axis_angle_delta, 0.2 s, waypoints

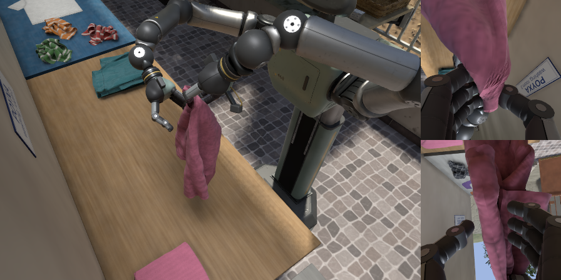R 597 -16 1254, -1 88 -47, -100 -1 1, 42, tips 0 -31 145, 23 29 147, 0 29 147, -23 29 147. L 573 38 1379, 37 -52 -77, 93 19 32, 1, tips 0 7 142, 23 -12 147, 0 -12 146, -23 -12 147. Base. Camera 842 546 1898, -34 -54 -77, -84 55 -1

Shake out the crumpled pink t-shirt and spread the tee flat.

right position: 0.0 1.2 -0.6; rotation: 0.70 -0.67 0.22 0.1; gripper: 4.2; thumb: 0.0 0.0 -0.1; index: 0.0 0.0 0.0; middle: 0.0 0.0 0.0; ring: 0.0 0.0 0.0
left position: 0.0 0.0 0.0; rotation: 0.90 -0.11 -0.43 0.1; gripper: 0.0; thumb: 0.0 -1.1 -0.6; index: 0.0 0.1 0.0; middle: 0.0 1.5 -0.7; ring: 0.0 0.0 0.0
base: 0.0 0.0 0.0
